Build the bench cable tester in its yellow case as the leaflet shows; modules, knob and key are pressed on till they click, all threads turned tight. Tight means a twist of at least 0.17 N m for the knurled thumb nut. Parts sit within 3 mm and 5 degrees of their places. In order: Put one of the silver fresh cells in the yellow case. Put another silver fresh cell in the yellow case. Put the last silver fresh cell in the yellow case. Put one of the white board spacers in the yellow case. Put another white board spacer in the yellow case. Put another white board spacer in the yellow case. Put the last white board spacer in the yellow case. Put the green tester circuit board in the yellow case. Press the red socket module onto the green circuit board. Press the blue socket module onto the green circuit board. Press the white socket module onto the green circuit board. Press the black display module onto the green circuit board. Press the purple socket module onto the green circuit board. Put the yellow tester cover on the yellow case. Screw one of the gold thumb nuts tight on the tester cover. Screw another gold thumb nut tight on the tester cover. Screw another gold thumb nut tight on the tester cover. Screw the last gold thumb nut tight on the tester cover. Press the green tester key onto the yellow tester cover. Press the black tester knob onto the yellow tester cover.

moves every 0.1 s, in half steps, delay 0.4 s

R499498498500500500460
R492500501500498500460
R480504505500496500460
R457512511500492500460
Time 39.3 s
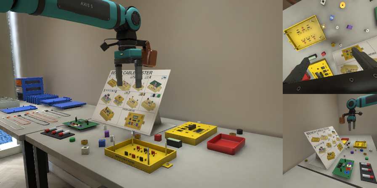C507 R486517438500600500439500579110

R433522519500488500460
R404532527500486500476
R381540535500484500500
R368546540502484499500
R362548542503484501500
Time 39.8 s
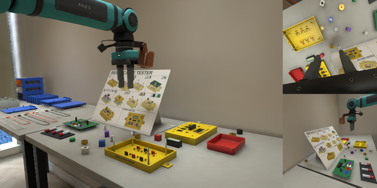C507 R479520440500600500435500576023

R360550543501486502500
R360552541501486502500
R362558542501486502500
R364562541501484502500
R370572539501486502500
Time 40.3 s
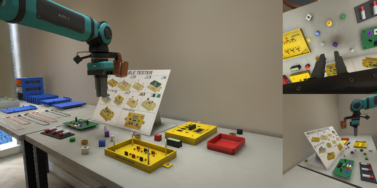C507 R454529448500600500428500569023

R377582537501486502500
R398592529
R423596523503494501500
R453584512
R479564505
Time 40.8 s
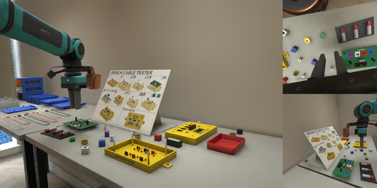C507 R426543457500600499421501561023

R494538500
hold
hold
hold
hold
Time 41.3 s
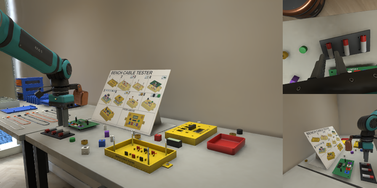C507 R416560460500600500419500559023

hold
hold
R499496496
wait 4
R501510497
R501522496498502501500
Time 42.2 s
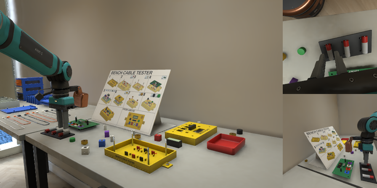C507 R416560460500600500419500559023

R501534496
R499534498
R499522498
R499510498502500499486
hold
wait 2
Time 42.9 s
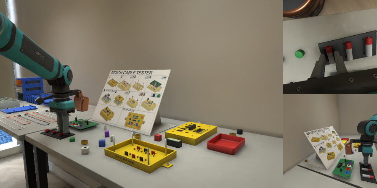C507 R416566460500600499420500559023

hold
R499490498
R501480497
R503466497
R508454493
R525440481
R547430464
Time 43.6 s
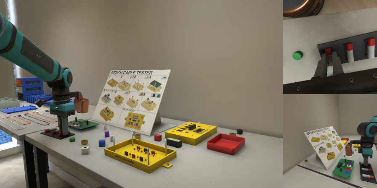C507 R416566460500600500420500559013

R576436444500502500500
R598450428499504498500
R615468417499504498500
R622482413499504498500
R624492412499504498500
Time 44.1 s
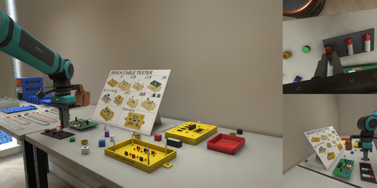C507 R422554455499600500420499560013

R624498412499506498500
R624498412
R624498412497506499500
R622498413
R622500413497506499500
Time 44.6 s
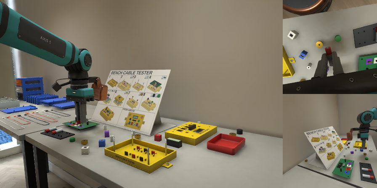C507 R448550438499600500422499562013

R621502411499504498500
R622508413499506498500
R611516419
R596526430499504498500
R576540446
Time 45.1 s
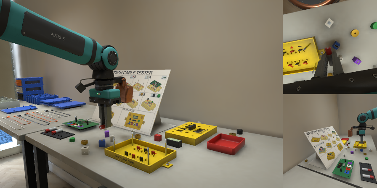C507 R471550422499600500424499565013

R556552459499502498500
R532552476
R515542488
R503526497
hold
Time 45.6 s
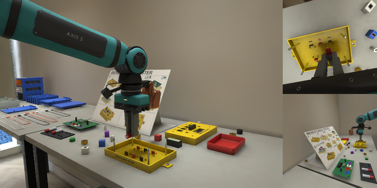C507 R493556406499600500426499567013

hold
hold
hold
hold
hold
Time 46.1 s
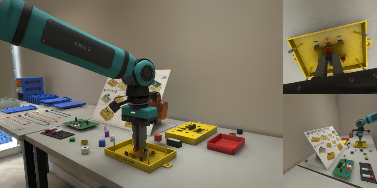C507 R495562405500600500426500567013

R498498501
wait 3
R498500501504500494500
R496502501511500490500
R496504501512500487500
R497506499511500490500
R497506497
R496504495
R496504495500500500500
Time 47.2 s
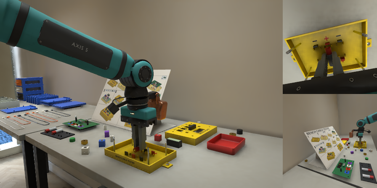C507 R495563405504600504426500567013

R497504497497500503500
R499506498494500506500
R499510498491500510500
R500510500489500510500
R498508501490500508500
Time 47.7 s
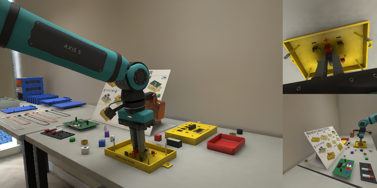C507 R495564405506600506426500567013

R498506501493500505500
R498502501497500503500
hold
hold
hold
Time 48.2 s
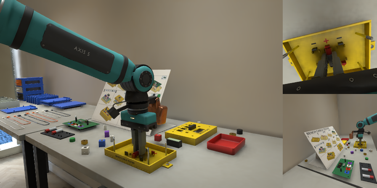C507 R495567405500600500426500568013

R499498498500500500510
R499498498500500500505
hold
hold
hold
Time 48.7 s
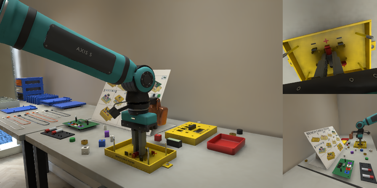C507 R495567405499600499426500568021

R497488499
R497476499
R496462501
R491454505
R472444518500494500500
R452438532500484500506
R432444547500458500500
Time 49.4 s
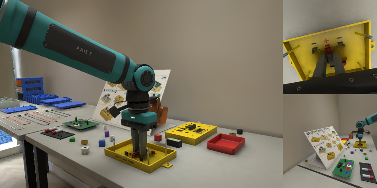C507 R495565405499600499426500568018

R418458556500434500500
R411474561500416500500
R407484562501408502500
R406492565501404502500
R406496565501402502500
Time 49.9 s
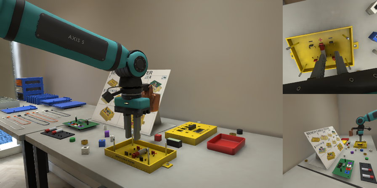C507 R487554411500600499418500557024

R406500565503402501500
R406500565503404501500
R406500565501404502500
R406498565501404502500
R406500565501402502500
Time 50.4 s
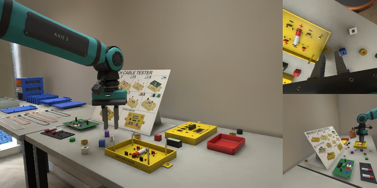C507 R465551426501600499401501485024

R406500565501402502500
R406500565501404502500
R406500565501404502500
R406498565501404502500
R406500565501402502500
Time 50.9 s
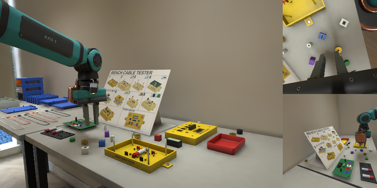C507 R447551438501600499430500429024

R406500565501402502500
R406500565501402502500
R406500565501404502500
R406502565499404503500
R406504565499406503500
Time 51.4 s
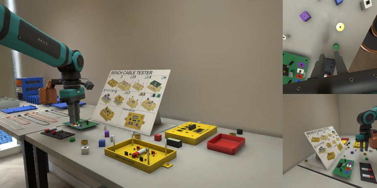C507 R428551452501600500493500400024

R407512562499410503500
R412522558501428502500
R422534551501450502500
R448540533502474499500
R472538518
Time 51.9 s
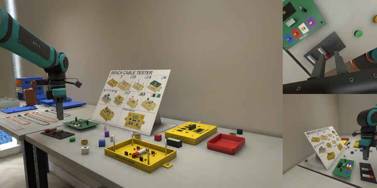C507 R408552466500600499560499420024

R492524503
R499510498501500502500
hold
hold
hold
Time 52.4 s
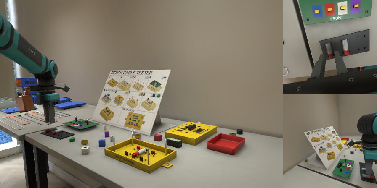C507 R395559475501600500581499441024

R499496498
hold
hold
R501496496
hold
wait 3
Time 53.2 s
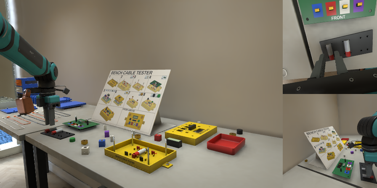C507 R395560475500600500581500441024

R499510498
R499524498
R499534498
R499534498
R499522498
R499512498500500500486
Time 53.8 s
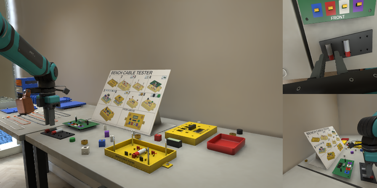C507 R395562475500600500581500441024

hold
hold
hold
R501496497
R501488497500500500497
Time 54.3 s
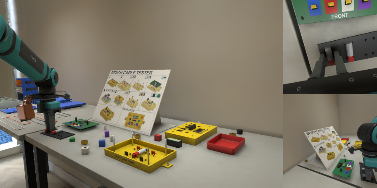C507 R395567475500600500581500441013

R501478497500500500497
R501464496500500500506
R506452492
R521440482502506499500
R541434471502514499500
R561442455502538499500
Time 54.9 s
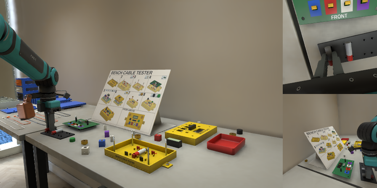C507 R396564475500600499581500441013

R571454450500560500500
R578470443500578500500
R579480442499586498500
R581488440499590498500
R583492441499590498500
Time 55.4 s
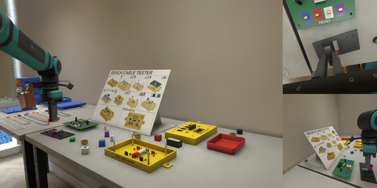C507 R406552468500600500564501424013

R583496441500590500500
R583498439500590500500
R581496440500590500500
R583496439499590498500
R583498441499590498500
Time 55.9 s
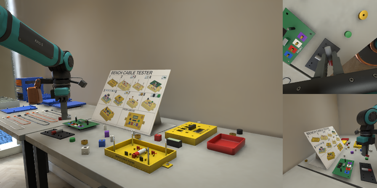C507 R424550456500600500504500400013

R583498441499590498500
R581498440499590498500
R581498440499590498500
R581496440499590498500
R583496441501590497500
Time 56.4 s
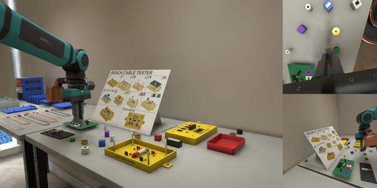C507 R441550443499600500441499419013

R583498441501590497500
R583498441499590498500
R581498442499590498500
R581500442499590498500
R581502440499590498500
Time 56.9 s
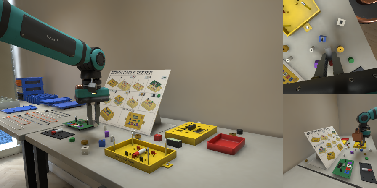C507 R457550432500600500405500467013

R581506440499590498500
R581512442500586500500
R578522445499578498500
R568538453499558498500
R554552462499534498500
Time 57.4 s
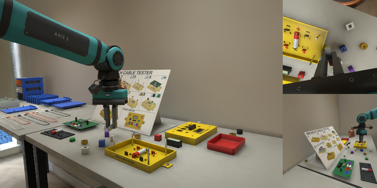C507 R475551420500600500406500533013

R534552475499514498500
R515544488
R502526495
hold
R497500499500500500500
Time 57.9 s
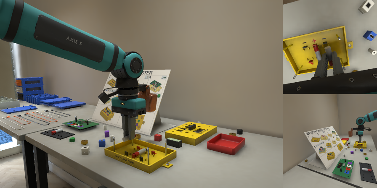C507 R488559411500600500426500568013

R498498501
hold
hold
hold
hold
R500500500
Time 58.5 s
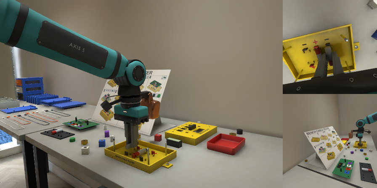C507 R489563410500600500427500568013

hold
hold
R497498499
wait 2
R499500498496500506500
R499502496491500510500
R499506496488500513500
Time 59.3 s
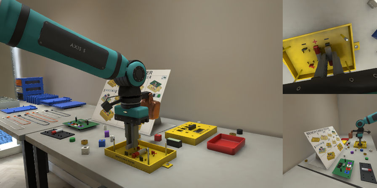C507 R489563410500600500426500568013

R499506498489500510500
R500504500
R501502502
R501502502
R500504500503500497500
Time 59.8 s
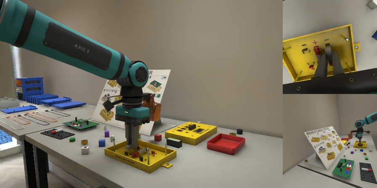C507 R489564410495600495426500568013

R499508498508500493500
R499510498511500490500
R497510499511500490500
R497508499509500490500
R497506499506500494500
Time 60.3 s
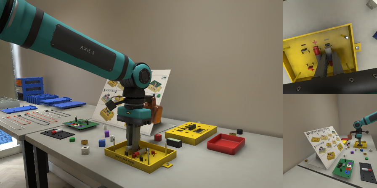C507 R489565410494600494426500568013

hold
hold
hold
R499500498502500499510
R499500498502500499505
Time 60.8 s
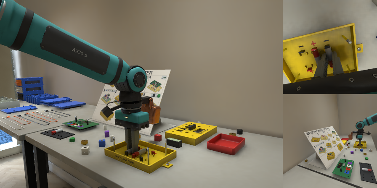C507 R489567410500600500426500568013

R499500498
hold
R500494500
R497484499
R497472499
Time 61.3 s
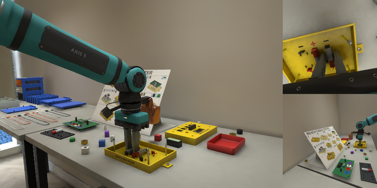C507 R489567410501600501427500568018

R496462499
R488452508
R469440519
R444436539500500500506
R414442558500498500500
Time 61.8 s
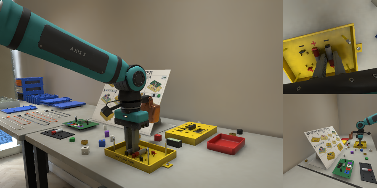C507 R489565410501600501427500568018

R394458571500496500500
R382476580
R376488582500496500500
R375494584501494502500
R375498584501494502500
